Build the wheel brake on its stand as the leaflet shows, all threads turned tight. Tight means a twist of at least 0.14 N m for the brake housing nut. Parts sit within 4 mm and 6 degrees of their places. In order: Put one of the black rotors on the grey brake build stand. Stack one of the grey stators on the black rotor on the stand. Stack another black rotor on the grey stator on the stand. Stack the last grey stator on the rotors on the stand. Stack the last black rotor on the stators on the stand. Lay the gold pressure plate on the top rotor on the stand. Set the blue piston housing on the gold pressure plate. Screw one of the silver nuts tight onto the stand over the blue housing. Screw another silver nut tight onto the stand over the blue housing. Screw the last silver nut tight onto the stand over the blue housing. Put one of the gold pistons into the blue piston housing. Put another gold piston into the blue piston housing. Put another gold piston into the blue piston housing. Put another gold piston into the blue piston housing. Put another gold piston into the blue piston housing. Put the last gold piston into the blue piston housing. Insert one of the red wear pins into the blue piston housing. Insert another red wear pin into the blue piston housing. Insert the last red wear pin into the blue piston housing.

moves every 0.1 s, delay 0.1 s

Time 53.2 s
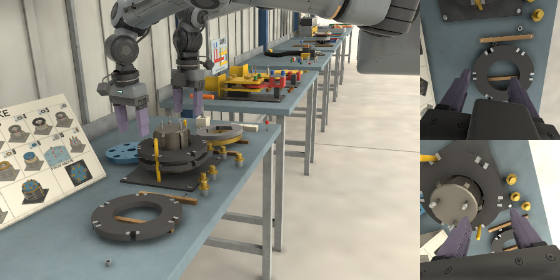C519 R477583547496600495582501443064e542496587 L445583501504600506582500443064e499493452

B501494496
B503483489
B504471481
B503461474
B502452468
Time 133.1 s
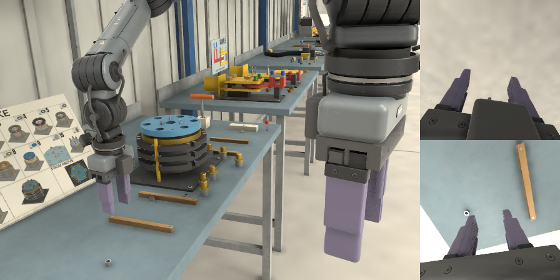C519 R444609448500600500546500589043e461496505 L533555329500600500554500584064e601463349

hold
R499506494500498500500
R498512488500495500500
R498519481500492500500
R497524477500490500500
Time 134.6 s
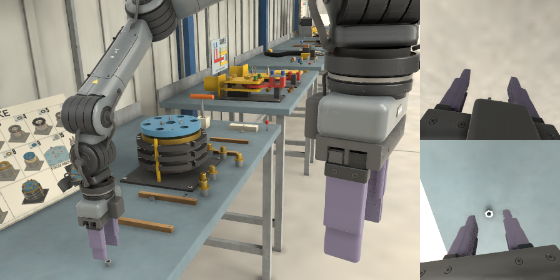C519 R440626431500600500523500597043e466508482 L533555329500600500554500584064e601463349

R500513499
R500517499500501500500
R500516499
R500511500
hold
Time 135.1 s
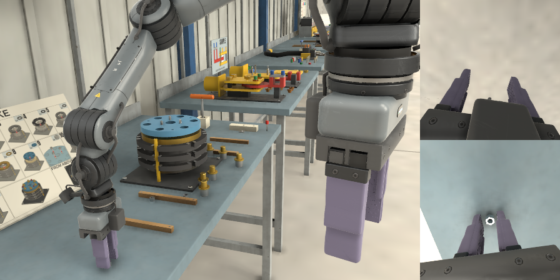C519 R440633431500600500524500597023e469513478 L533555329500600500554500584064e601463349

hold
R500500500500500500486
R500500500
hold
hold
R500500500500500500496
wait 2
R500490504500498500500
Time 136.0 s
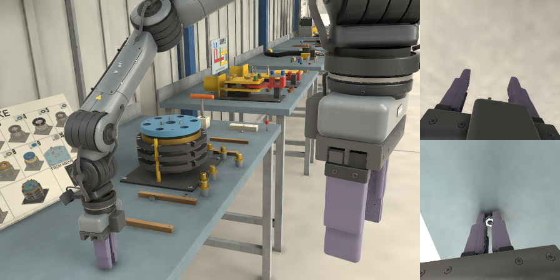C519 R440634431500600500524500597012e469514477 L533555329500600500554500584064e601463349

R501480510500496500500
R501477524500492500500
R503480536500488500500
R504480544500485500500e487474545
R504479547500484499500
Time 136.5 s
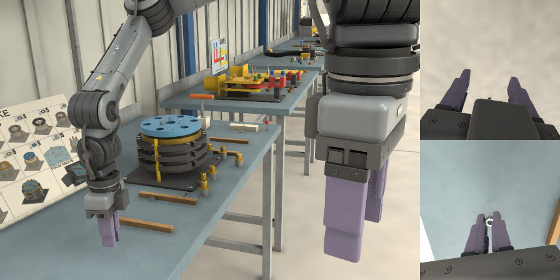C519 R442624443500600500509500600012e462502497 L533555329500600500554500584064e601463349

R504478547500484499500
R504479548500483500500
R504479547500483500500
R504478547500484499500
R504478548501484500500
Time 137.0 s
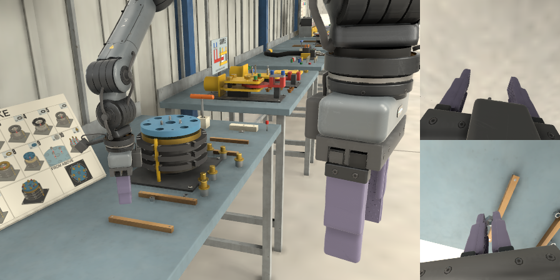C519 R445613467500600500480500598012e463492519 L533555329500600500554500584064e601463349

R504479547500483500500
R504479547500483499500
R504479547500484500500
R504478547500484500500
R504479548500483500500e529487540
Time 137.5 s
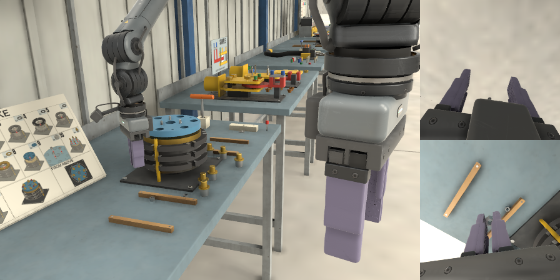C519 R449599496500600500447500585012e476480549 L533555329500600500554500584064e601463349

R504479547500483500500e530488538
R504479547500484499500e532489534
R504479547500484500500e533488530
R504480548501483500500e533486527
R505487550501483500500e530485521
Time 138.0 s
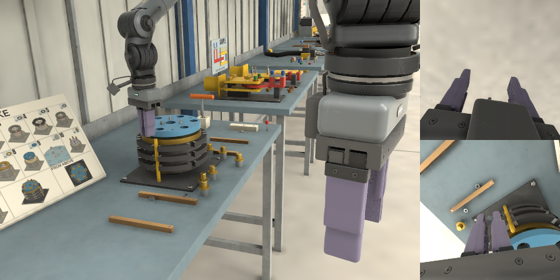C519 R452587523500600500423500564012e496473567 L533555329500600500554500584064e601463349

R504495550500483500500e527487517
R504501549500484500500e521489512
R503504546500485500500e515490508
R503504536500488500500e509493504
R502503524500492500500e508496504
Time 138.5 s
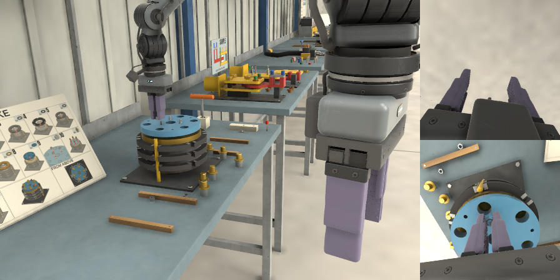C519 R455586547500600500408500540012e506468572 L533555329500600500554500584064e601463349

R501501512e504499502
hold
hold
hold
R500504500
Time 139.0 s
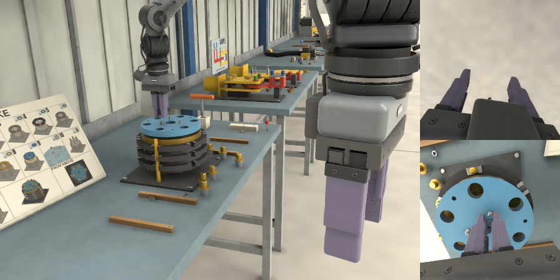C519 R456586554500600500406500534012e508467573 L533555329500600500554500584064e601463349

R500508501
R500508500
R500506500
hold
R500501500
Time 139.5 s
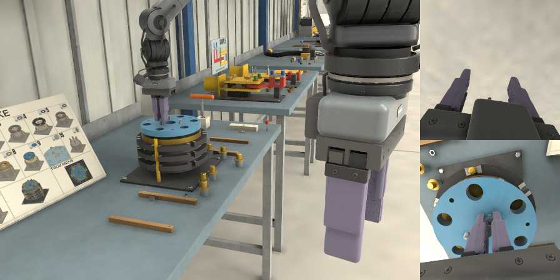C519 R456590554500600500406500534012e506468573 L533555329500600500554500584064e601463349

hold
hold
R500503500
R500505500500503500500
R500504500500522500500
R500502500500543500500e507512505
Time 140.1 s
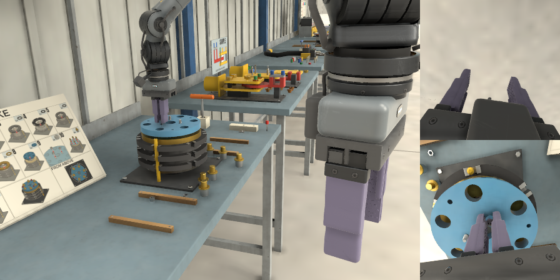C519 R456591554500600500408500540012e506469573 L533555329500600500554500584064e601463349

R501502500500552500500
R501503500500554500500e508515505
R501503500500554500500
R501503500500554500500e509517505
R501503500500554500500
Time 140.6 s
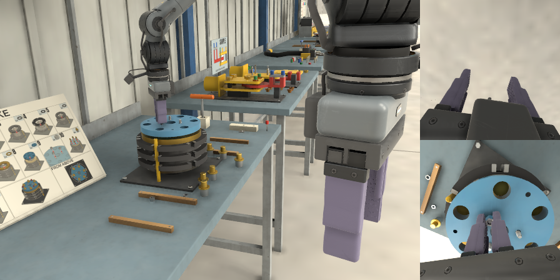C519 R455591554500600500472500596012e510475575 L533555329500600500554500584064e601463349

R501503500500554500500e507516503
R501503500500554500500
R501503500500554500500e507517502
R501503500500554500500
R501503500500554500500e509517502
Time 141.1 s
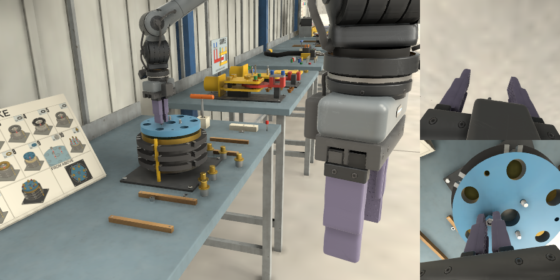C519 R455591554500600500575500566012e515485577 L533555329500600500554500584064e601463349

R501503500500554500500
R501503500500554500500e507519500
R501503500500554500500e504510500
R501503500500554500500
R501503500500554500500e500500500
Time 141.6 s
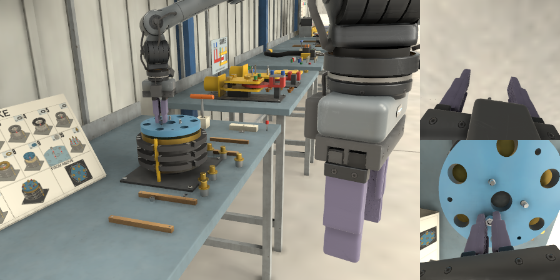C519 R456591554500600500595500470012e518491577 L533555329500600500554500584064e601463349

R501503500500554500500
R501503500500554500500e497499499
R501503500500554500500
R501503500500554500500e500500500
R501503500500554500500
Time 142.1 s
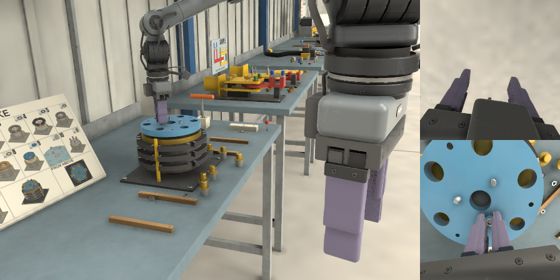C519 R456591554500600500523500403012e518491577 L533555329500600500554500584064e601463349

R501503500500554500500e500500500
R501503500500554500500
R501503500500554500500
R501503500500550500500e501503500
R501503500500531500500
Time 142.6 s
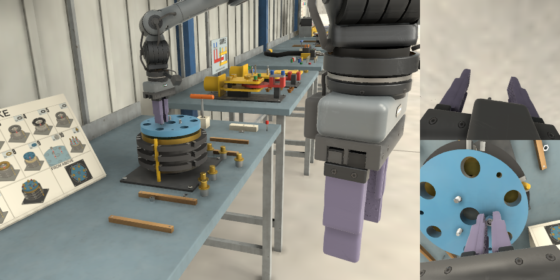C519 R456591554500600500436500423012e519493577 L533555329500600500554500584064e601463349

R501503500500511500500
hold
hold
R500500500
hold
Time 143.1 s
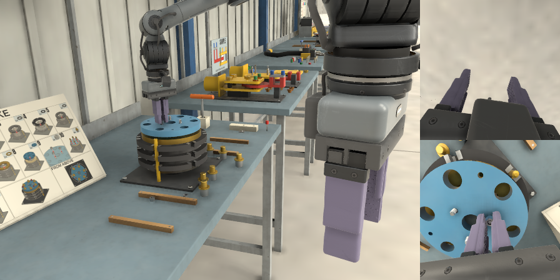C519 R456591554500600500418500443012e518492577 L533555329500600500554500584064e601463349

hold
hold
R500500500500500500510
hold
hold
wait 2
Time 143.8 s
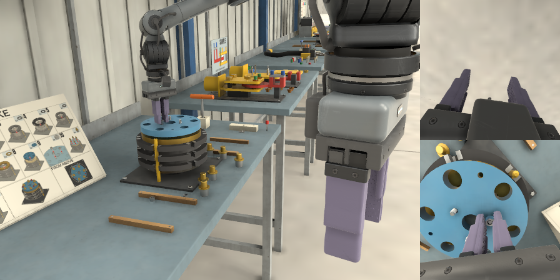C519 R456591554500600500418500443021e518492577 L533555329500600500554500584064e601463349

hold
R501501500500492500500
R501502500500471500500
R500502500500455500500e495488500
R500501500500449500500
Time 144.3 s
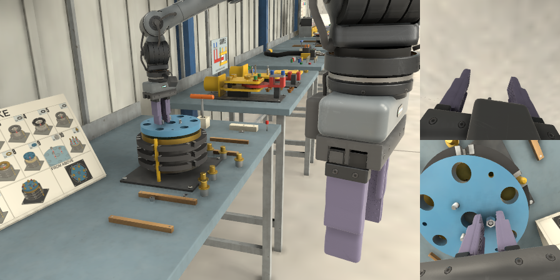C519 R456591554500600500446500416022e517489577 L533555329500600500554500584064e601463349

R500500500500448500500
R500499501500448500500e494485499
R500499500500448500500
R500500500500448500500
R499500500500448500500e492487497
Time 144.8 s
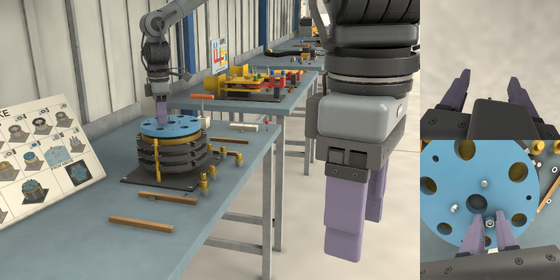C519 R456591554500600500542500409022e512480576 L533555329500600500554500584064e601463349

R499500500500447500500
R500500500500448500500
R500500500500448500500e494488497
R500499500500448500500
R500499500500448500500
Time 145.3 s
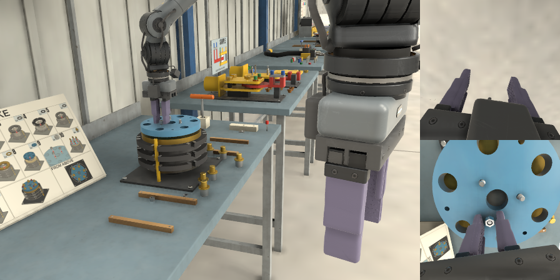C519 R456591554500600500597500477022e509474575 L533555329500600500554500584064e601463349

R500500500500448500500e491488494
R500500500500448500500
R500500500500448500500e493491495
R500500500500448500500
R500500500500448500500
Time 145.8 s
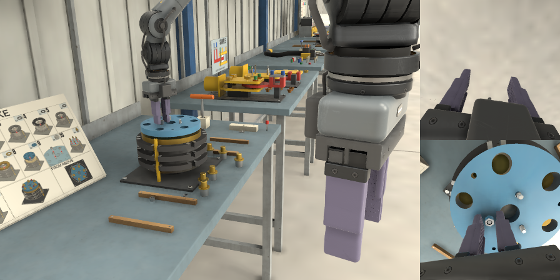C519 R456591554500600500571500570022e504467572 L533555329500600500554500584064e601463349

R500499500500447500500e493490494
R500499500500448500500
R500500500500448500500
R500500500500448500500e494492494
R500500500500448500500
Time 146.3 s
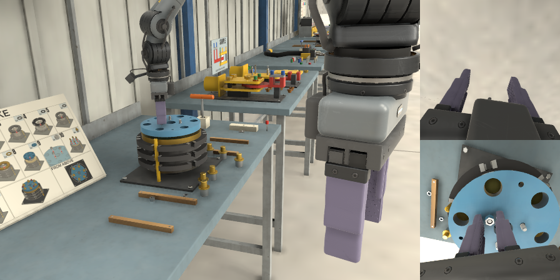C519 R456591554500600500478500598022e499462568 L533555329500600500554500584064e601463349

R500500501500448500500
R499499500500448500500e493493493
R500500499500456500500
R501500499500477500500
hold
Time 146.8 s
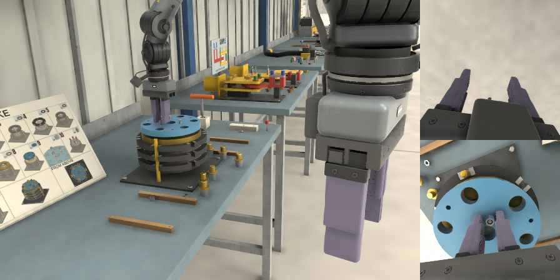C519 R456591554500600500410500543022e495458564 L533555329500600500554500584064e601463349

R500500501500499500500
R500500501500500500486
R500500500
hold
hold
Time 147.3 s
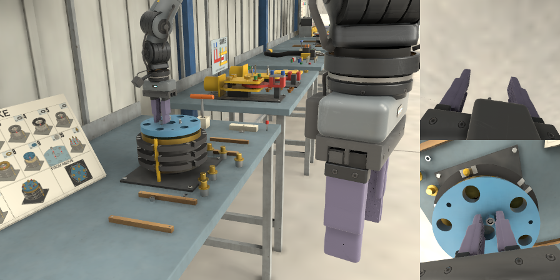C519 R456591554500600500410500543022e495457564 L533555329500600500554500584064e601463349

hold
hold
hold
hold
R500500500500508500496
R500500500500528500500
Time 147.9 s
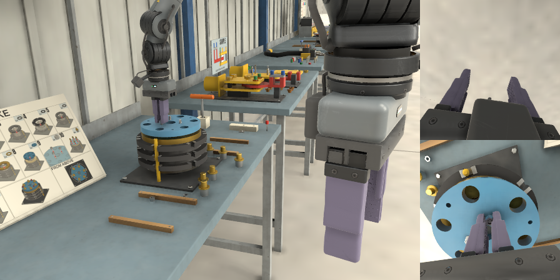C519 R456591554500600500410500544012e495457564 L533555329500600500554500584064e601463349

R500500500500545500500e508507508
R500500500500550500500
R500500500500551500500
R500500500500551500500e510508509
R500500500500551501500
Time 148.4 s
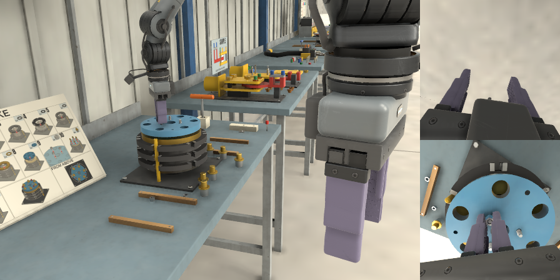C519 R456591554500600500476500597012e498461567 L533555329500600500554500584064e601463349

R500500500500551501500
R500500500500551500500
R500500501500551500500e508511507
R500500501500552500500
R500500501500552500500
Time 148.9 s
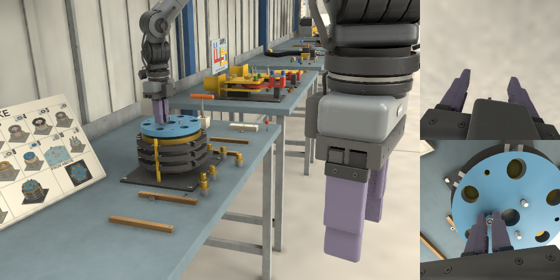C519 R456591554500600500575500567012e504467571 L533555329500600500554500584064e601463349

R500500501500551500500e508511506
R500500501500551500500
R501500501500551500500e508513505
R501500501500551500500
R501501501500551500500e510514506
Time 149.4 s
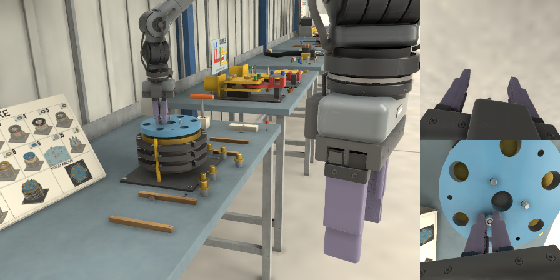C519 R456591554500600500597500474012e509473574 L533555329500600500554500584064e601463349

R501501501500551500500
R501501501500551500500
R501501501500551500500e510515504
R502501501500551500500
R502501501500551500500
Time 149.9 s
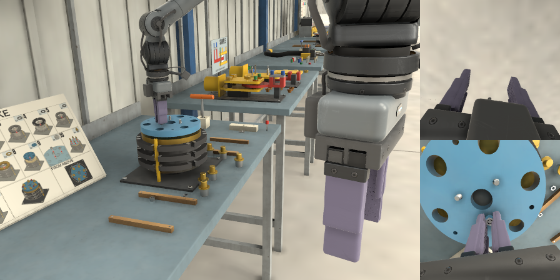C519 R455591554500600500532500405012e513481576 L533555329500600500554500584064e601463349

R502501501500551499500e508517502
R502501500500551499500
R502501500500551500500
R502501500500551500500
R502501500500543500500e506514500
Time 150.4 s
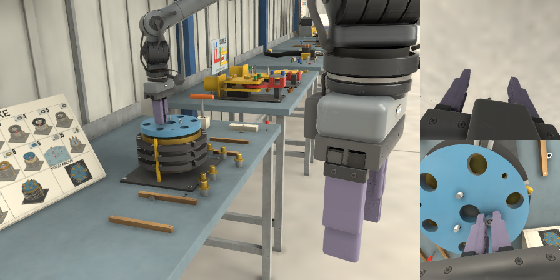C519 R455591554500600500439500421012e517489577 L533555329500600500554500584064e601463349

R502501500500523500500
hold
hold
R501500500500500500500
hold
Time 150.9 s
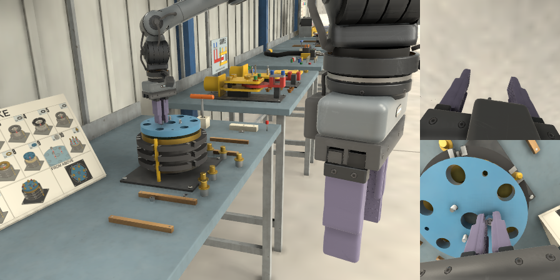C519 R455591554500600500423500436012e518492577 L533555329500600500554500584064e601463349

hold
hold
R501500500500499500510
hold
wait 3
R499500499500485500500
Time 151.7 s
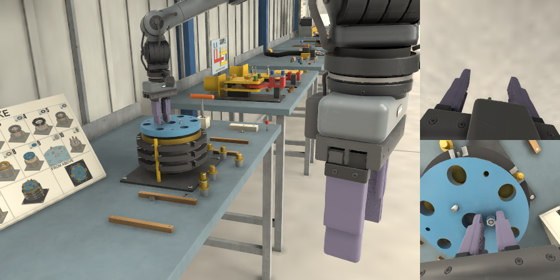C519 R456591554500600500424500435022e519492577 L533555329500600500554500584064e601463349

R500500499500464499500
R500500500500451499500e492486499
R500500500499448500500
R500500500500448500500
R500500500500448500500e493486498
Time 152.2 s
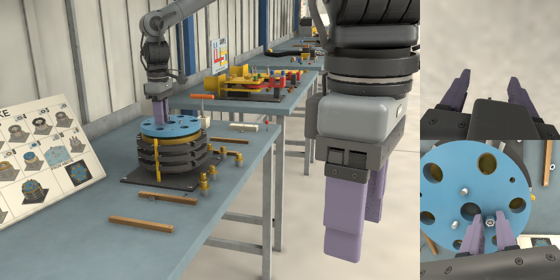C519 R456591554500600500490500401022e514483577 L533555329500600500554500584064e601463349

R499500500500448500500
R500500501500448500500
R500500500500448500500e493488498
R500499500500448500500
R500500500500448500500
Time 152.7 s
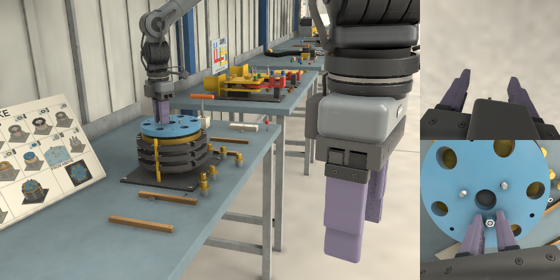C519 R456591554500600500572500430022e511477575 L533555329500600500554500584064e601463349

R500500500500448500500e493487496
R500500500500448500500
R500500500500448500500
R499500500500448500500e491488494
R500500499500447500500
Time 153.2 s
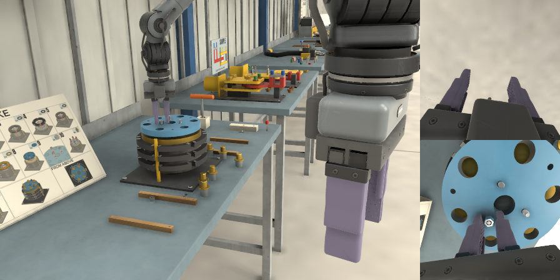C519 R456591554500600500597500523022e506470573 L533555329500600500554500584064e601463349

R500500500500448500500e492490494
R500500500500448500500
R500499500500448500500e494491495
R500500500500448500500
R499500500500448500500
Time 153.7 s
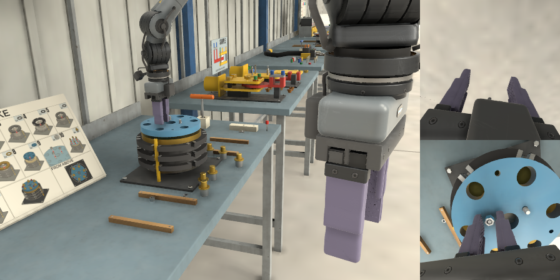C519 R456591554500600500532500595022e502464570 L533555329500600500554500584064e601463349

R500500500500448500500e494492494
R500500500500448500500
R501500501500448500500
R500500500500448500500e493493493
R500500500500448500500
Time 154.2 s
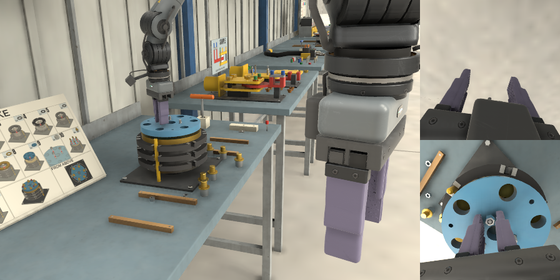C519 R456591554500600500430500571022e496459565 L533555329500600500554500584064e601463349

R500500500500462500500
R500500500500483500500
hold
R500500500500500500486
hold
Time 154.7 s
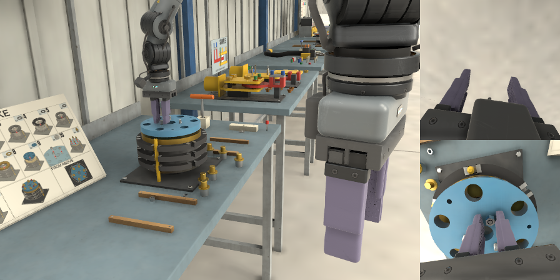C519 R456591554500600500406500533022e495457563 L533555329500600500554500584064e601463349

hold
hold
hold
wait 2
R501500500500514500496
R501500500500536500500e507505507
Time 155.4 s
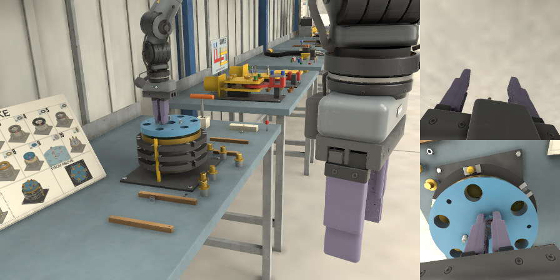C519 R456591554500600500406500533012e495457563 L533555329500600500554500584064e601463349

R500500500500548500500
R500500500500552500500
R500500500500552500500e508508508
R500500500499552500500
R500500500500552500500
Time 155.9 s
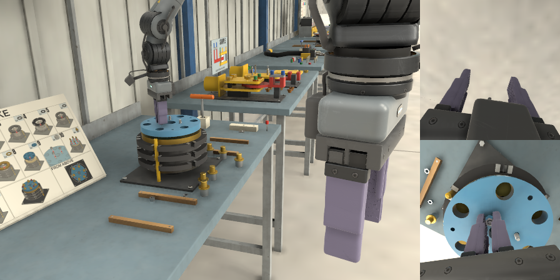C519 R456591554500600500473500596012e499462568 L533555329500600500554500584064e601463349

R500500500500552500500e509509508
R500500500500552500500
R500500501500552500500
R500500501500552500500e509510507
R500500501500552500500
